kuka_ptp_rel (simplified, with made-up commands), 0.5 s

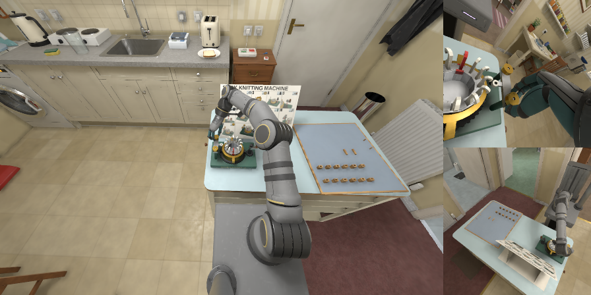R joints 0 59 32 53 6 90 -116, 497 199 123, 0 0 -100, -73 68 0, 25, tips 12 21 105, 20 58 106, 5 58 106. Torso joints 536. Base. Camera 13 161 699, 58 1 -81, 2 -100 0

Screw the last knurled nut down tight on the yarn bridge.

PTP_REL {A1 9.52, A2 -17.03, A3 -0.80, A4 29.73, A5 13.62, A6 -32.57, A7 21.71}
GRIP(6.5)
SET_thumb({thumb_x 2.0, thumb_y 11.7, thumb_z -3.4})
SET_index({index_x -1.0, index_y -4.3, index_z -2.0})
SET_middle({middle_x 0.0, middle_y -3.6, middle_z -2.6})
